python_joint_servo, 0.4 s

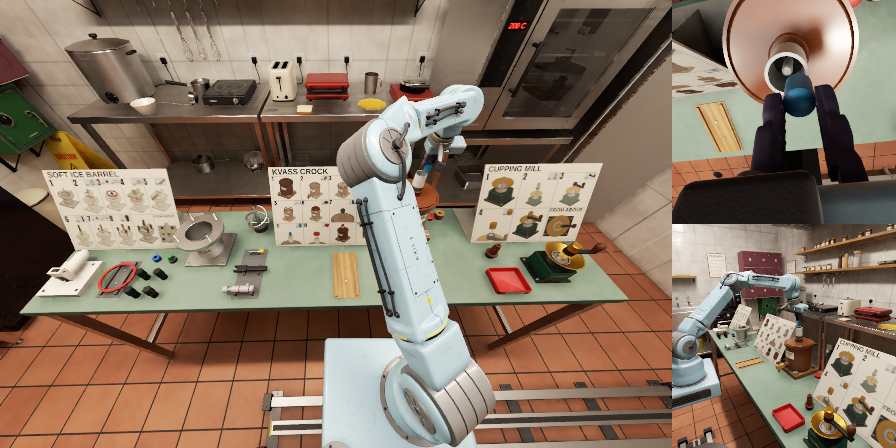R joints -30 48 -79 86 34 90 -80, 630 -100 320, 26 2 -96, 5 -100 -1, 20. Torso joints 537. Base. Head 0 49. Camera 18 185 721, 66 0 -75, 0 -100 0
arm.servo_j([-0.530, 0.843, -1.372, 1.504, 0.587, 1.563, -1.403])
arm.gripper.move(0.020)
torso.move(0.537)
base.move(0.000, 0.000, 0.000)
head.move(0.002, 0.852)

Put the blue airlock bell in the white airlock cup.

arm.servo_j([-0.549, 0.855, -1.385, 1.488, 0.586, 1.570, -1.346])
arm.gripper.move(0.018)
